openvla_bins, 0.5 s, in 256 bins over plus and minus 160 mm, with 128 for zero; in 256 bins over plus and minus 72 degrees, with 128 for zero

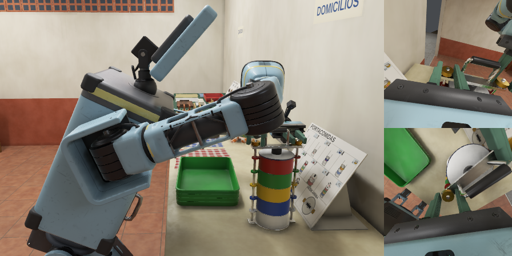R 204 43 973, 0 97 25, 90 11 -42, 34. L 343 38 980, 7 34 -94, -100 2 -7, 27. Base. Camera 580, 0 -97 -25

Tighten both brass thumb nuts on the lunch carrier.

128 128 128 128 128 128 36 128 128 128 128 128 128 36 128 128 128
